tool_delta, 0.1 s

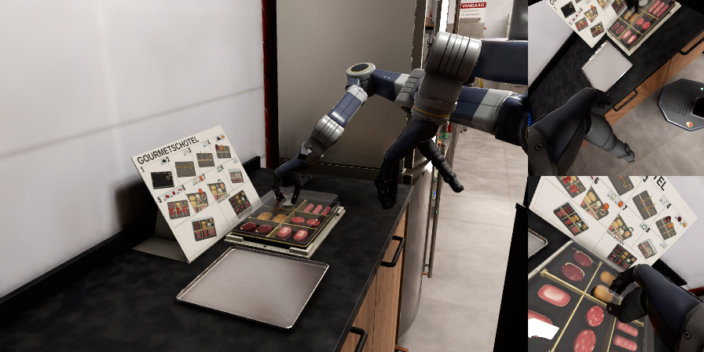R 57 461 1182, 0 100 0, -88 0 48, 18, tips 15 29 124, 25 62 126, 7 63 125, -10 40 59, -20 38 54. L 273 277 722, 32 93 -20, 79 -37 -48, 96, tips 15 12 123, 21 -106 124, 4 -106 125, -13 -107 122, -28 -104 102. Base. Camera 549, -1 31 95, 100 3 0

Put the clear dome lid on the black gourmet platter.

R500500505500500500485t503529489i497485494m499487494r500500500l501500500 L500500500 B500500500
